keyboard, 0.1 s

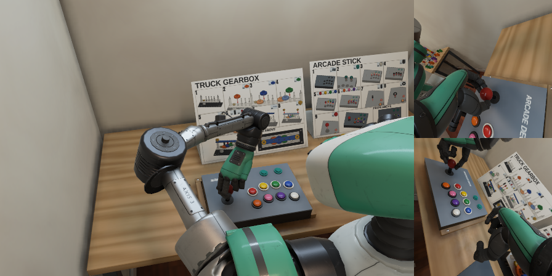R 342 664 652, -1 100 0, -78 -1 63, 29, tips 16 17 107, 16 77 107, 6 44 75, -10 40 66, -21 39 60. L 51 687 608, -1 100 -1, 54 1 84, 25, tips 15 -27 124, 23 -70 125, 6 -66 125, -10 -43 56, -22 -42 51. Base. Camera 789, -1 63 78, 100 2 0

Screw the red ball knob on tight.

R> x1 L> x15
